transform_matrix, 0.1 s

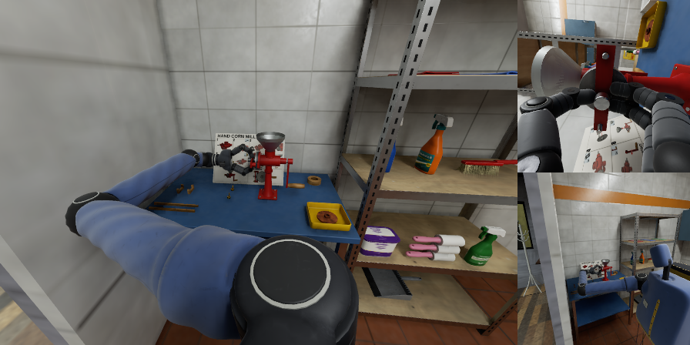R 331 -937 198, -99 -16 3, -4 1 -100, 18, tips 0 -23 158, 15 18 160, -15 18 160. Base. Head -75 25. Camera 80 -96 552, 23 -87 -43, -97 -26 0
matrix: -0.163 -0.035 -0.986 0.331 0.987 0.007 -0.163 -0.937 0.013 -0.999 0.034 0.198; gripper: 0.018; thumb: 0.000 -0.023 0.158; index: 0.015 0.018 0.160; middle: -0.015 0.018 0.160
base: 0.000 0.000 0.000
head: -1.307 0.441

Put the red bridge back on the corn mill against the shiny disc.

matrix: -0.162 -0.035 -0.986 0.330 0.987 0.008 -0.163 -0.937 0.013 -0.999 0.033 0.198; gripper: 0.003; thumb: 0.000 -0.016 0.155; index: 0.015 0.012 0.157; middle: -0.015 0.012 0.157
head: -1.306 0.441
